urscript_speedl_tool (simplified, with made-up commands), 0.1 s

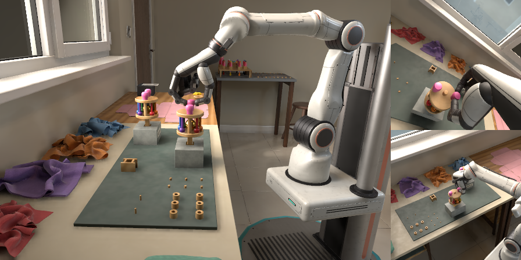R -11 222 968, 1 100 -1, -99 1 15, 8, tips 24 44 154, 25 85 156, 9 62 91, -14 59 81, -31 59 73. Base. Camera 410, 0 30 95, 100 -1 0

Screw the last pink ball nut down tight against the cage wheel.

speedl(in_tool([0.000, 0.000, 0.000, -0.02, 0.01, 1.34]), a=5)
rq_move(255)
set_thumb([0.000, 0.000, 0.000])
set_index([0.000, 0.000, 0.000])
set_middle([0.000, 0.000, 0.000])
set_ring([-0.002, 0.015, -0.012])
set_little([0.000, 0.000, 0.000])
set_base([0.000, 0.000, 0.00])
